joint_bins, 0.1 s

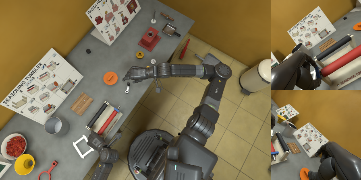R joints 13 76 -9 127 73 -35 7, 449 -259 242, 38 26 -89, 74 50 46, 31, tips 16 15 124, 15 79 125, 6 43 74, -10 40 66, -21 39 60. L joints 48 39 -67 130 12 -90 75, 429 99 114, 19 -6 -98, -98 0 -19, 18, tips 11 -25 123, 16 -71 125, 7 -45 62, -10 -43 56, -22 -42 51. Torso joints 281. Base. Camera 213 5 1225, 17 -23 -96, -82 -58 -1

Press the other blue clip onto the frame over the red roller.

128 128 128 128 128 128 128 81 128 128 128 128 128 128 128 128 128 128 128 128 128 128 128 129 127 129 126 133 127 127 8 128 128 128 129 129 127 128 128 128 128 128 128 128 128 128 128 128 128 128
